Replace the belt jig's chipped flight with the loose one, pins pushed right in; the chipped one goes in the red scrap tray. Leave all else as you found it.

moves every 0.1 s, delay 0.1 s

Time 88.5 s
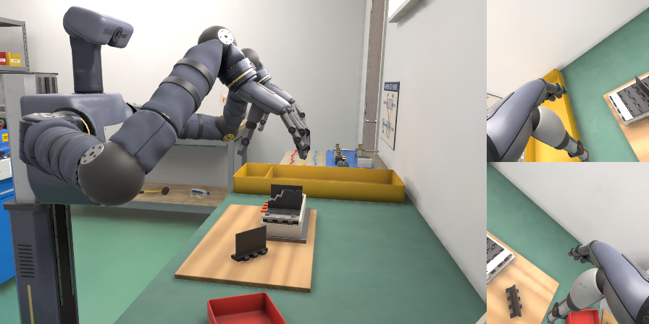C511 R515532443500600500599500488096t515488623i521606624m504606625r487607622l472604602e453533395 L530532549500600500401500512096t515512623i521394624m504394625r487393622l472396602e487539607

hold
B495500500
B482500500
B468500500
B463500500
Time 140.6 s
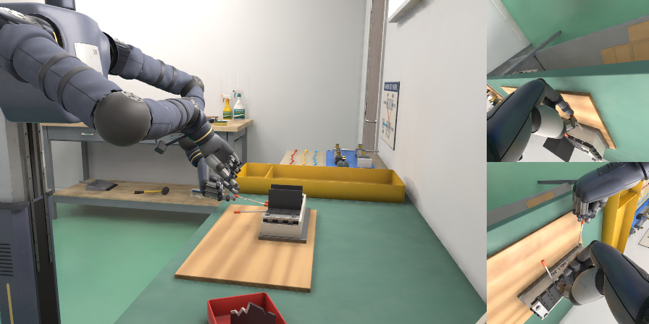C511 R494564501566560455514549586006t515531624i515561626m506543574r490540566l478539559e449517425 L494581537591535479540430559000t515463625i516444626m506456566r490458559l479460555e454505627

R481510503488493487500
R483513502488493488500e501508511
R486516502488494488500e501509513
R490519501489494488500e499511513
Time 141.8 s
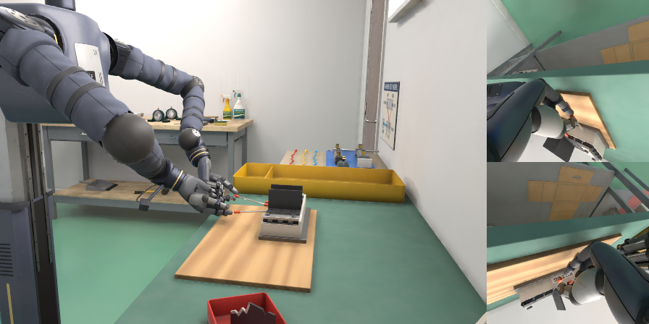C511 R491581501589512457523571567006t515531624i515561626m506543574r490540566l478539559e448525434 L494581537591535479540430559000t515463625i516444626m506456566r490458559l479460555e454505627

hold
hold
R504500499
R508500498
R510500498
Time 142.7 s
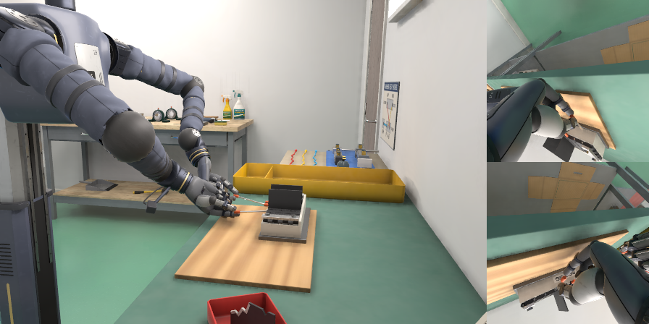C511 R495581500590512458523570567006t515531624i515561626m506543574r490540566l478539559e449524433 L494581537591535479540430559000t515463625i516444626m506456566r490458559l479460555e454505627

hold
Rt500504500i501495500
hold
R499500500t500504500i501494500
Rt499504500i500494500
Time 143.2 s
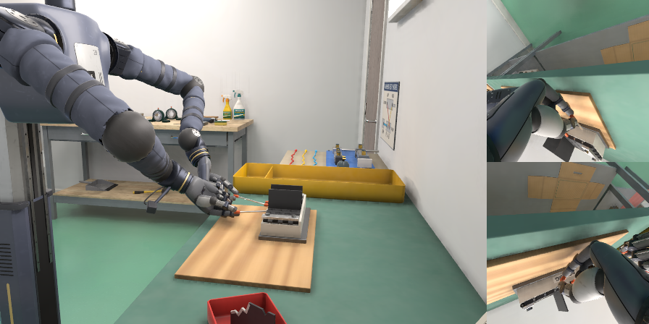C511 R495581500590512458522570567000t515535624i516557626m506543574r490540566l478539559e449524433 L494581537591535479540430559000t515463625i516444626m506456566r490458559l479460555e454505627

Rt499504500i500495500
Rt500501500i500497499
Rt501505498i501494497m500500499r500500499l501500499
Rm500500497r500500497l501501498
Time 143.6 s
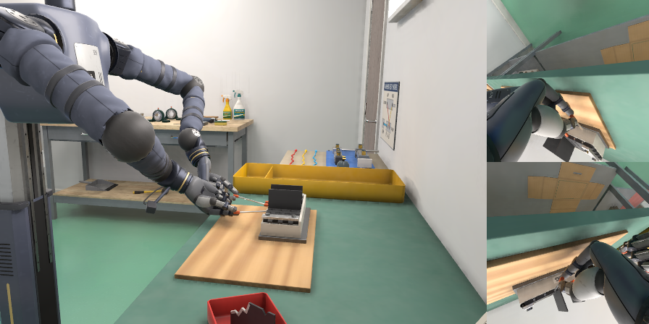C511 R495581500590512458522570567000t515536625i516554626m506543574r490540566l479539559e449525433 L494581537591535479540430559000t515463625i516444626m506456566r490458559l479460555e454505627

Rt501507498i501493498l501500497
Rm500500497r500500497
Rm500500497r500500497l500500498
Rm500500497
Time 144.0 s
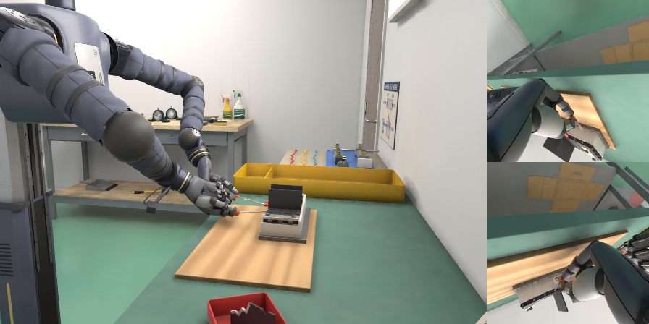C511 R495581500590512458522570567000t515536624i516554626m506543570r490540562l479539556e449525433 L494581537591535479540430559000t515463625i516444626m506456566r490458559l479460555e454505627

Rt501507498m500500497r500501498l500501498
Rm500501498r500501498
Rl500501499
R500498500501500502500
R500496499501499505500
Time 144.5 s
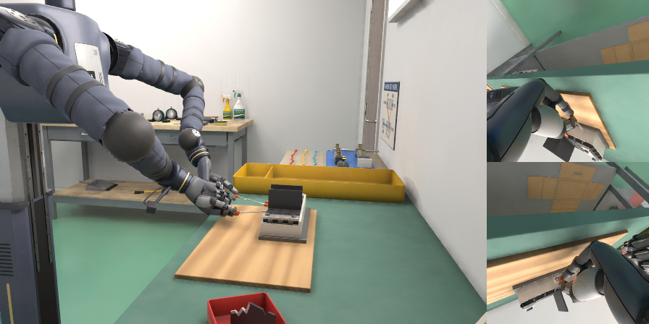C511 R495581500590512458522570568000t515536624i516554626m506544567r490541560l479540554e449524433 L494581537591535479540430559000t515463625i516444626m506456566r490458559l479460555e454505627

R501494498501499507500
R502494498501499507500e505488494
R504495499
R506498499501500502500
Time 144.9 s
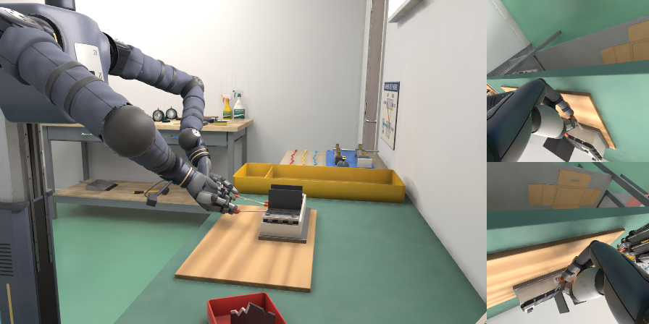C511 R496579499589521459515571569000t515536624i516554626m506544567r490541560l478541554e450520431 L494581537591535479540430559000t515463625i516444626m506456566r490458559l479460555e454505627

R508499498
R510499498
R512500497
R516500497
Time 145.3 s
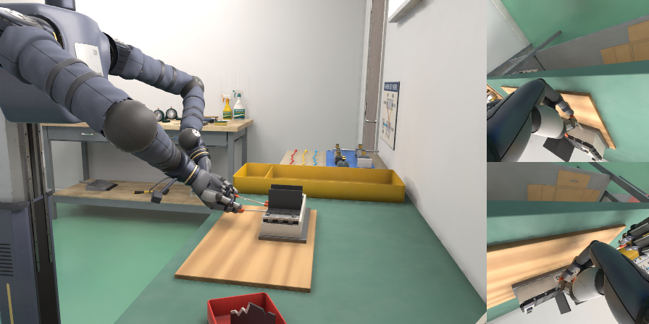C511 R499579499589522459514571569000t515536624i516554626m506544567r490541560l478541554e451519430 L494581537591535479540430559000t515463625i516444626m506456566r490458559l479460555e454505627

R520500495
R521500495
R521500494
R520500494
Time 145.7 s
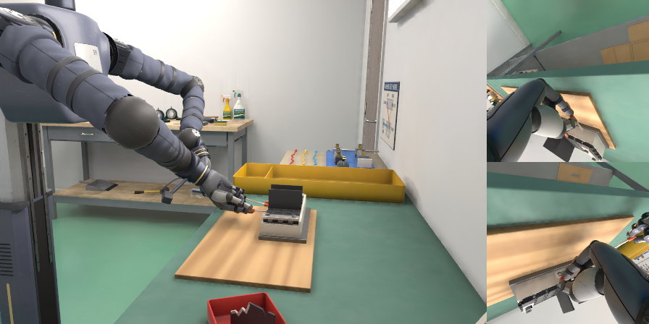C511 R507579497589522459514570569000t515537624i516554626m506544567r490541560l478541554e452517430 L494581537591535479540430559000t515463625i516444626m506456566r490458559l479460555e454505627

R514500496
R507500497
R502501498
hold
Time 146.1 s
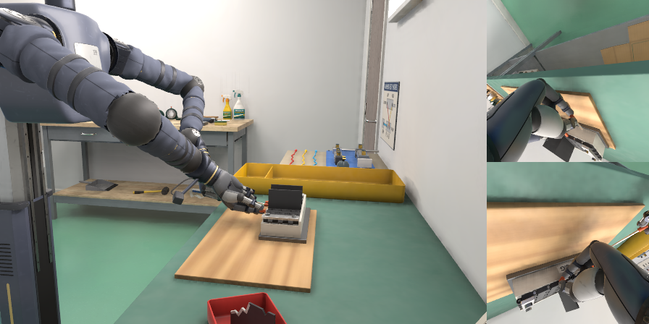C511 R512579497589522460514570570000t515537624i516554626m506544567r490541560l478541554e452516430 L494581537591535479540430559000t515463625i516444626m506456566r490458559l479460555e454505627

hold
Rt501503499i501496499
Rt501500500i500499500
Rt500498500i500501500
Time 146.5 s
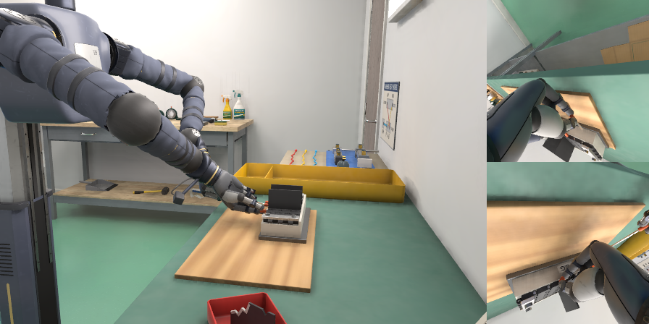C511 R512579497589522460514570570000t514537624i516555626m506544567r490541560l478541554e452516430 L494581537591535479540430559000t515463625i516444626m506456566r490458559l479460555e454505627

Rt500497500i500502500
Rt500496500i499504499
Rt500495500i499508499m500500502r500500502l500500501
Rt500498500i499507499r500500503l500499503
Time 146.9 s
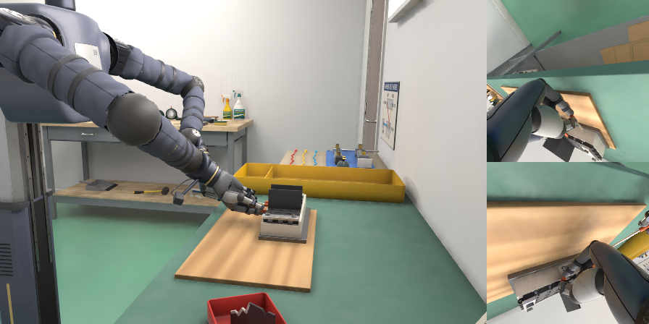C511 R512579496589522459514570569002t514534624i516557626m506544567r490541560l478541554e452516430 L494581537591535479540430559000t515463625i516444626m506456566r490458559l479460555e454505627

Rt501500500i500504500m500500502r500500503l501498503
Rm500500502r500500503l501499503
Rm500500502l500500502
Rm500500502r500500502l500500502
Rm500500502r500500502l500500502
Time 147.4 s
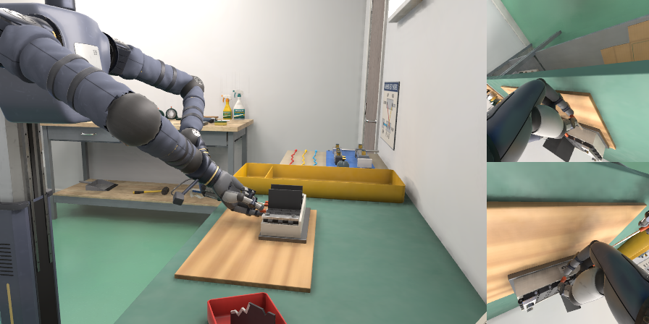C511 R512579496589522459514570570007t515532624i516563626m506544570r490541564l479539558e452516430 L494581537591535479540430559000t515463625i516444626m506456566r490458559l479460555e454505627

R497500500i500499500m500500502e502497501
R492500501m500500502
R490498500
R491495496m500500501
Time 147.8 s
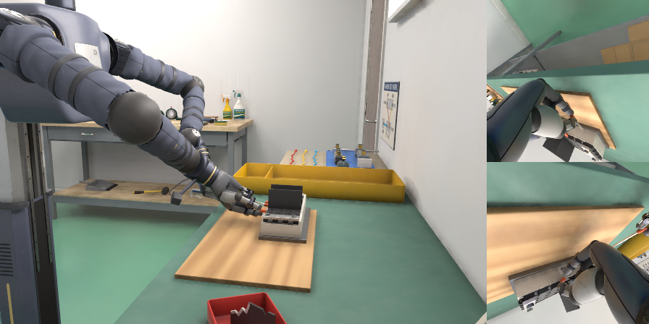C511 R509579496589522459514570570006t515532624i516562626m506544573r490541566l479539560e452516430 L494581537591535479540430559000t515463625i516444626m506456566r490458559l479460555e454505627

R495494493499500500500m500499501
R499495493
R501497496
R503499498
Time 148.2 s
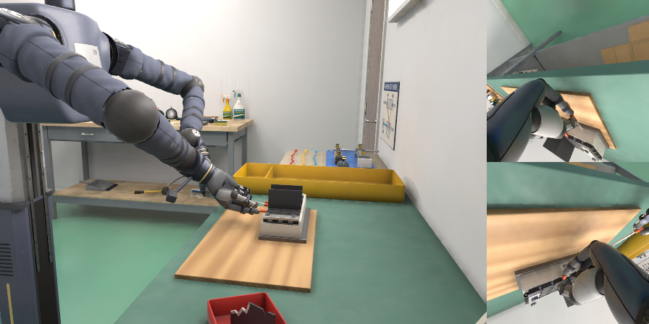C511 R508577494589522459514571569006t515532624i516562626m506543574r490541566l479539560e452515427 L494581537591535479540430559000t515463625i516444626m506456566r490458559l479460555e454505627

R503500499
hold
hold
Ri499500500
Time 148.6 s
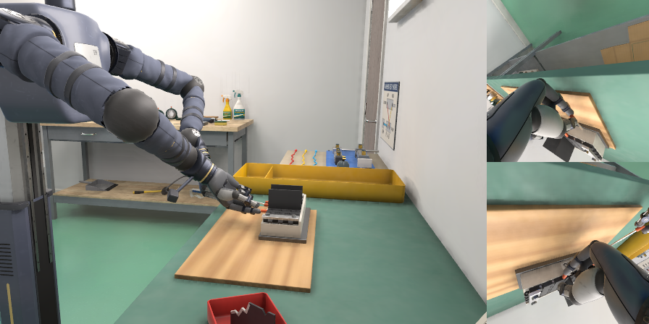C511 R509577494589522459514571569006t515532624i516562626m506543574r490541566l479539560e452514427 L494581537591535479540430559000t515463625i516444626m506456566r490458559l479460555e454505627

hold
R493498500
R481496501501499499500
R475493498503494499500
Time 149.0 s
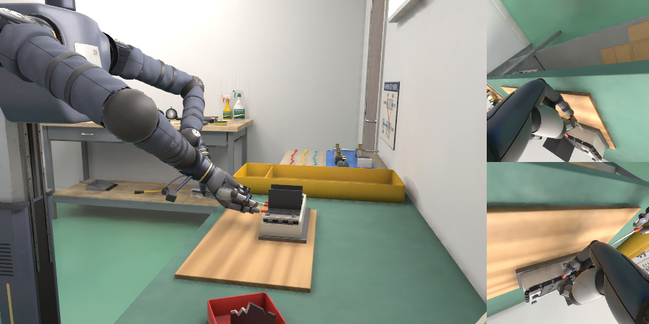C511 R506576494589522460514571569006t515532624i515562626m506543574r490541566l479539560e451515426 L494581537591535479540430559000t515463625i516444626m506456566r490458559l479460555e454505627

R477489490505488499500
R483487482506485498500
R486487479507484498500
R488487479507483498500 L499500493500499499500
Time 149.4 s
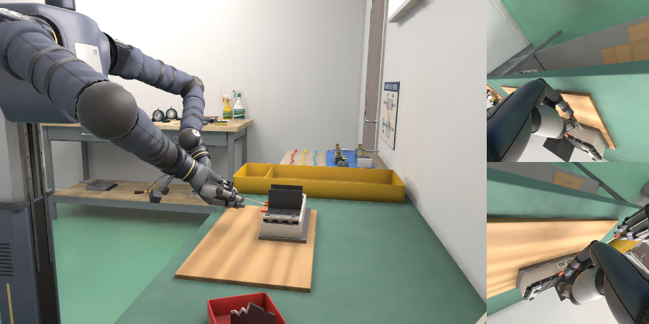C511 R498572490595522477503565576006t515532624i515562626m506543574r490541566l479539560e446511415 L494581537591535479540430559000t515463625i516444626m506456566r490458559l479460555e454505627

R489487479507482498500e469478459 L496499482499496498500
R489488479507482497500e466479462 L492498469499494496500
R489487479507483497500 L489498460498492495500
R489488480507484498500 L489498455498491494500
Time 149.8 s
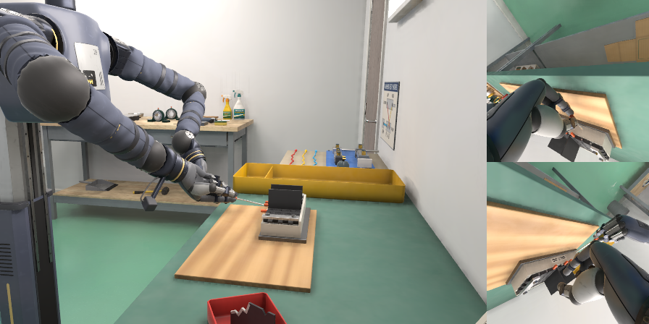C511 R493566481598520507483556581006t515532624i515562626m506543574r490541566l479539560e429501394 L492580526594530485532429563000t515463625i516444626m506456566r490458559l479460555e458514618

R490489482507485498500 L489498455498491494500
R492492485505487499500 L491498459499492494500
R494494489503490499500 L494498466499493495500e505522460
R497496494502494499500 L501499477499495497500e505511471
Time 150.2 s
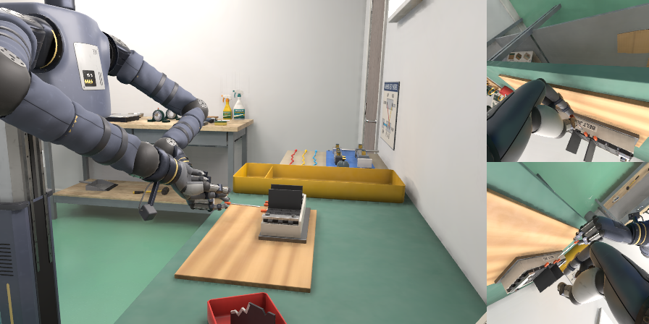C511 R489562476595517525470551581006t515532624i515562626m506543574r490541566l479539560e417500387 L488579510597522495520428567000t515463625i516444626m506456566r490458559l479460555e460525603

L509500488
L510500496
L506500499
hold
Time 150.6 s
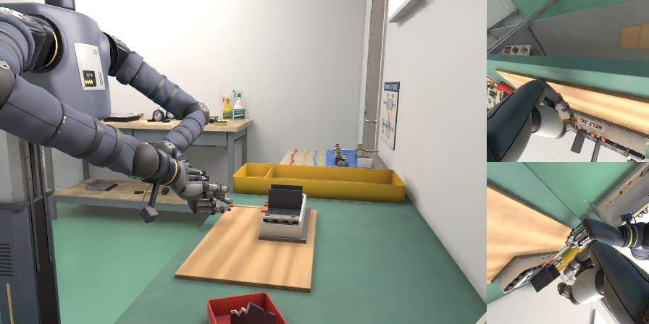C511 R489561475594516529467550580006t515532624i515562626m506543574r490541566l479539560e412501385 L491579506598521498516428568000t515463625i516444626m506456566r490458559l479460555e461527595

hold
hold
L500500499500501500500
R500500500 L500501497
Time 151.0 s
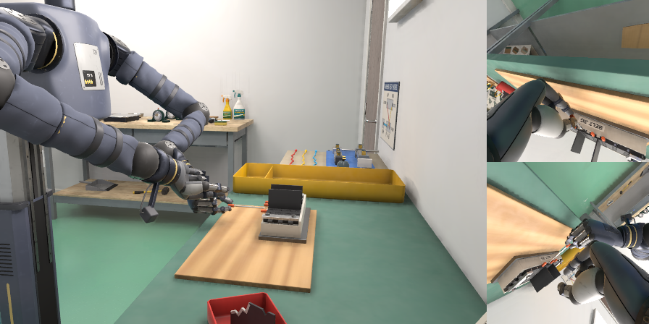C511 R489561475594516529467550580006t515532624i515562626m506543574r490541566l479539560e412501385 L491579505598521498517428568000t515463625i516444626m506456566r490458559l479460555e462527595

hold
hold
hold
L500500500500500499500
L501499500500499498500
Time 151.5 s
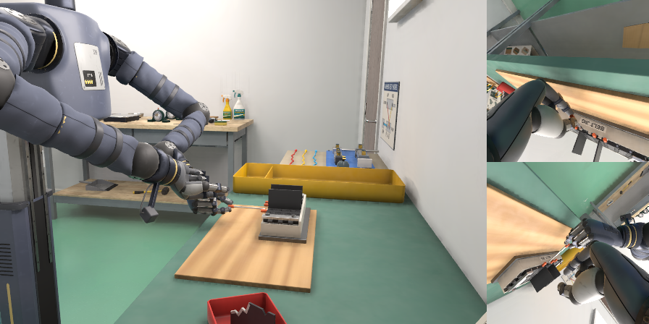C511 R489561475594516529467550580006t515532624i515562626m506543574r490541566l479539560e412501385 L491579504598521497517428568000t515463625i516444626m506456566r490458559l479460555e462527594

hold
hold
hold
L503500500500500501500
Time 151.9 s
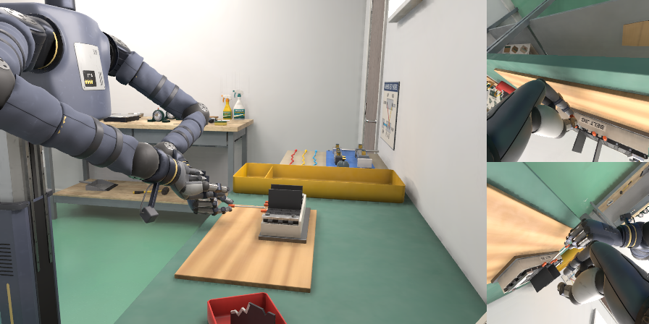C511 R489561475594516529467550580006t515532624i515562626m506543574r490541566l479539560e412501385 L491579504598519498515428568000t515463625i516444626m506456566r490458559l479460555e461528594

L506499500
L508499500
L507500499
L507500499
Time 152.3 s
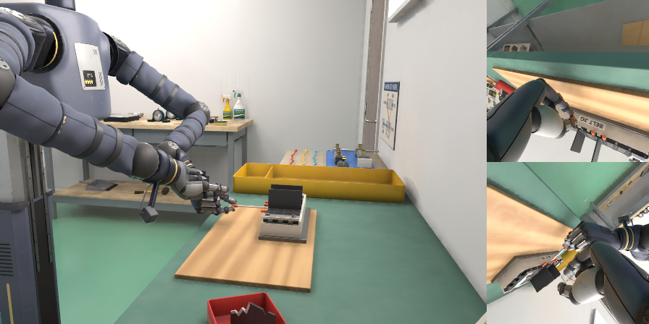C511 R489561475594516529467550580006t515532624i515562626m506543574r490541566l479539560e412501385 L494579504598520498516428568000t515463625i516444626m506456566r490458559l479460555e462527594

L508500499
L512500498
L516499496
L519499496
